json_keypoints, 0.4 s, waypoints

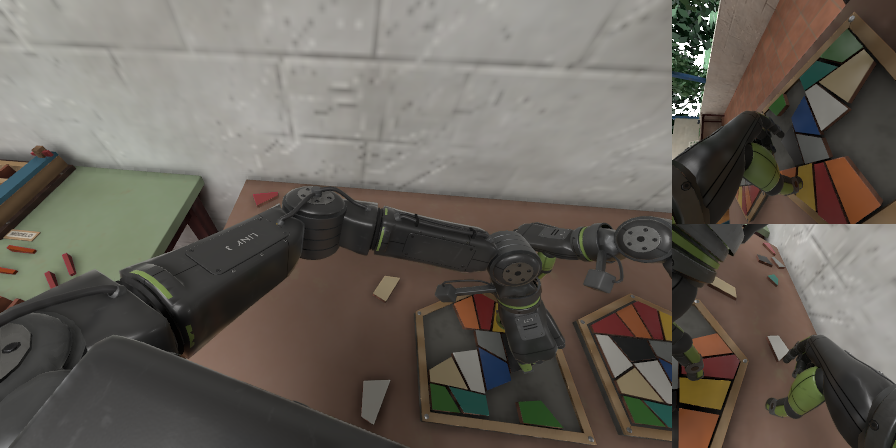R 492 -248 81, 0 0 -100, 51 86 0, 41, tips 15 8 125, 15 85 125, 6 44 74, -10 41 66, -21 39 59. L 339 -253 56, 32 -30 -90, 86 48 15, 46, tips 15 -5 124, 15 -88 125, 6 -44 74, -10 -40 66, -22 -39 60. Base. Camera 95 19 605, 59 19 -79, 31 -95 0
{"right": {"points": [491.8, -248.1, 200.6, 475.8, -274.2, 80.6, 507.2, -221.6, 80.6], "thumb": [15.3, 8.1, 124.5], "index": [14.9, 85.2, 125.3], "middle": [6.0, 43.6, 74.0], "ring": [-9.5, 40.6, 66.0], "little": [-21.3, 39.2, 59.2]}, "left": {"points": [300.7, -217.3, 164.4, 367.5, -236.9, 61.3, 310.6, -268.8, 51.6], "thumb": [14.7, -5.0, 124.4], "index": [14.9, -88.1, 125.4], "middle": [6.5, -43.6, 74.4], "ring": [-10.0, -40.0, 65.7], "little": [-21.6, -39.4, 59.7]}, "base": [0.0, 0.0, 0.000]}

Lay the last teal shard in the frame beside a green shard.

{"right": {"points": [501.8, -189.2, 201.0, 485.8, -214.6, 80.8, 518.4, -162.6, 81.2], "thumb": [15.4, 8.2, 124.5], "index": [14.9, 85.9, 125.3], "middle": [5.8, 43.5, 73.9], "ring": [-9.5, 40.6, 66.1], "little": [-21.1, 39.3, 59.2]}, "left": {"points": [326.3, -152.9, 170.5, 388.5, -138.8, 63.7, 351.3, -192.2, 55.1], "thumb": [14.8, -5.5, 124.3], "index": [14.9, -88.4, 125.4], "middle": [6.5, -43.7, 73.7], "ring": [-10.0, -40.1, 65.0], "little": [-21.4, -39.4, 59.7]}, "base": [0.0, -0.2, 0.000]}
